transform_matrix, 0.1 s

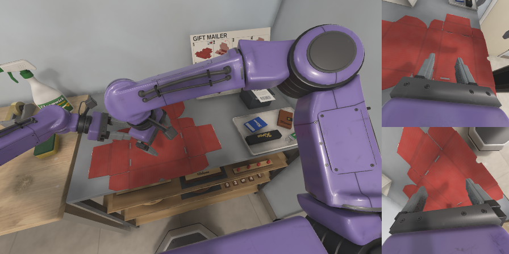R 423 21 140, 18 -19 -97, -80 55 -26, 94. L 525 144 85, 3 -85 -53, -100 -4 0, 50. Base. Head -12 51. Camera 125 -16 548, 61 -13 -78, -21 -98 0
right matrix: -0.579 -0.796 0.178 0.423 -0.814 0.549 -0.192 0.021 0.055 -0.255 -0.965 0.140; gripper: 0.094
left matrix: 0.018 -0.999 0.034 0.525 -0.531 -0.038 -0.847 0.144 0.847 -0.002 -0.531 0.085; gripper: 0.050
base: 0.000 0.000 0.000
head: -0.214 0.892

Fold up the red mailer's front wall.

right matrix: -0.151 -0.928 0.340 0.419 -0.988 0.133 -0.075 0.057 0.025 -0.347 -0.937 0.112
left matrix: 0.018 -0.999 0.033 0.524 -0.530 -0.038 -0.847 0.144 0.848 -0.002 -0.530 0.085
head: -0.212 0.892
